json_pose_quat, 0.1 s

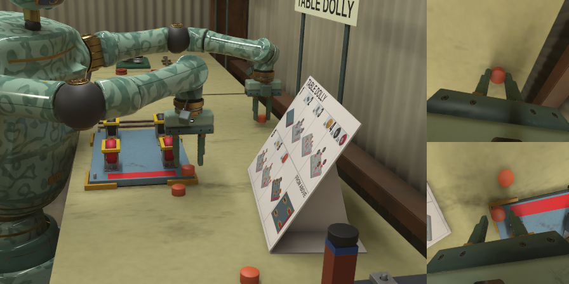R 537 14 54, 0 1 -100, -87 -50 0, 45. L 586 532 29, 0 0 -100, 87 49 1, 31. Base. Camera 961 -1035 495, -31 89 -33, 94 33 2
{"right": {"position": [0.537, 0.014, 0.054], "rotation": [0.003, -0.865, 0.501, 0.002], "gripper": 0.045}, "left": {"position": [0.586, 0.532, 0.029], "rotation": [0.001, 0.506, 0.863, 0.002], "gripper": 0.031}, "base": [0.000, 0.000, 0.000]}

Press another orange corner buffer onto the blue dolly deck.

{"right": {"position": [0.545, -0.011, 0.073], "rotation": [0.002, -0.878, 0.478, 0.003]}, "left": {"position": [0.572, 0.510, 0.057], "rotation": [0.001, 0.565, 0.825, 0.002], "gripper": 0.000}}
